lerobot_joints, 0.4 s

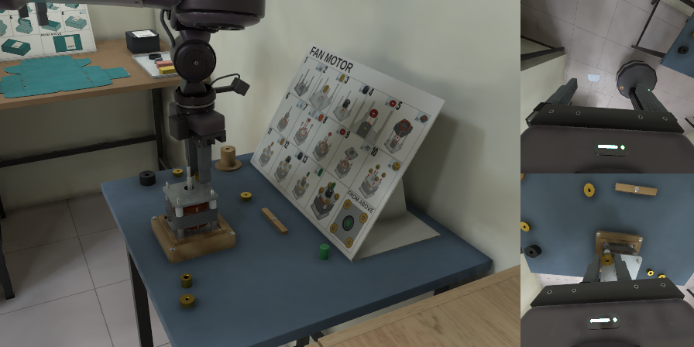R joints 85 36 -103 100 -75 -7 157, 451 -139 112, 0 0 -100, -7 -100 0, 27. L joints -9 123 4 111 -71 28 120, 401 425 309, 0 0 -100, 0 -100 0, 110. Torso joints 818. Base. Camera -24 -851 546, 58 67 -46, 76 -66 0
{"right_j1.pos": 85.0, "right_j2.pos": 36.2, "right_j3.pos": -102.9, "right_j4.pos": 100.2, "right_j5.pos": -74.8, "right_j6.pos": -7.0, "right_j7.pos": 157.5, "right_grip.pos": 24, "left_j1.pos": -8.9, "left_j2.pos": 123.2, "left_j3.pos": 3.8, "left_j4.pos": 111.5, "left_j5.pos": -70.7, "left_j6.pos": 27.9, "left_j7.pos": 120.1, "left_grip.pos": 100, "t1.pos": 818.3, "forward.pos": 0.0, "left.pos": 0.0, "turn_left.pos": 0.0}

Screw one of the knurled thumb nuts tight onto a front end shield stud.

{"right_j1.pos": 88.4, "right_j2.pos": 35.5, "right_j3.pos": -107.0, "right_j4.pos": 100.8, "right_j5.pos": -72.4, "right_j6.pos": -4.7, "right_j7.pos": 131.3, "right_grip.pos": 24, "left_j1.pos": -8.8, "left_j2.pos": 123.3, "left_j3.pos": 3.8, "left_j4.pos": 111.4, "left_j5.pos": -70.8, "left_j6.pos": 28.0, "left_j7.pos": 120.0, "left_grip.pos": 100, "t1.pos": 817.2, "forward.pos": 0.0, "left.pos": 0.0, "turn_left.pos": 0.0}
